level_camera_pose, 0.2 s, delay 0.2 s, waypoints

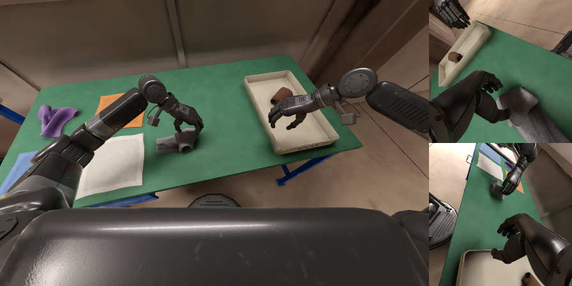R 248 435 312, -1 100 0, -97 -1 23, 40, tips 15 19 125, 21 74 126, 4 74 125, -12 75 121, -28 76 110. L -113 509 337, -14 99 0, -99 -14 2, 55, tips 15 -12 124, 21 -82 126, 4 -82 125, -12 -83 122, -28 -85 109. Base. Head 0 60. Camera 1407, 0 88 48, 100 0 0
R562609328499600500403499523040t500500500i500500500m500500500r500500500l500500500 L472627334486599500401486502055t500500500i500500500m500500500r500500500l500500500 B500500500 E500500

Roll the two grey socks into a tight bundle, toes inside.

R562609328499600500403499524040m500499500 L474638334476597500403476504056 E501499
